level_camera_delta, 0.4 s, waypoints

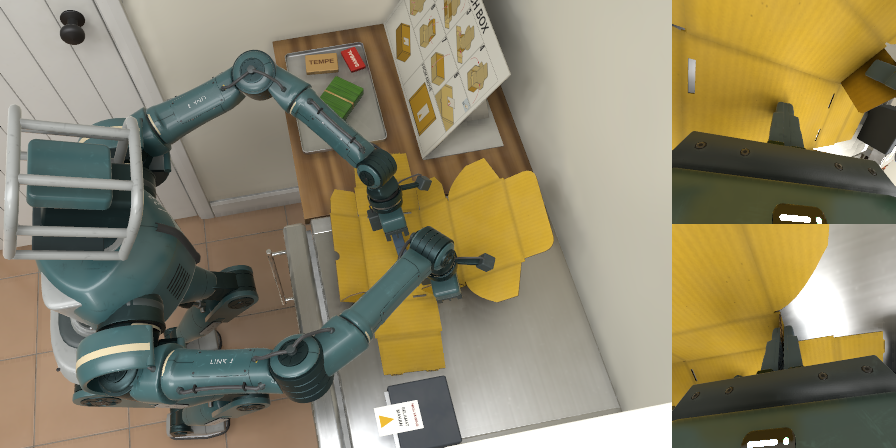R 191 1208 461, 28 96 4, 13 0 -99, 3. L 100 1245 558, 26 86 -43, 13 -48 -87, 0. Base. Camera 1262, -3 89 45, 100 3 0

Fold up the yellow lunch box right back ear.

R451506496499498499501 L501530502504500502501 B500500500
